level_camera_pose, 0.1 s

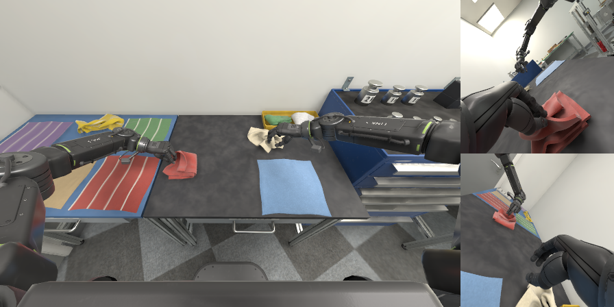R 175 445 428, -34 93 15, -84 -37 40, 20, tips 13 23 105, 20 56 106, 5 55 105, -8 34 55, -18 33 50. L -240 522 395, 44 90 -1, -90 44 2, 0, tips 12 -26 104, 20 -35 103, 5 -36 104, -8 -36 47, -18 -35 42. Base. Head 0 50. Camera 1376, 0 77 64, 100 0 0
R544611357466593515416463540020t500500500i500500500m500500500r500500500l500500500 L440631349544590499410544502000t500500500i500500500m500500500r500500500l500500500 B500500500 E500500

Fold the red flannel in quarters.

Rl501500499 L439634349549587499413549501000t503477491i497505497m498508495r500501501l501501501 E501500
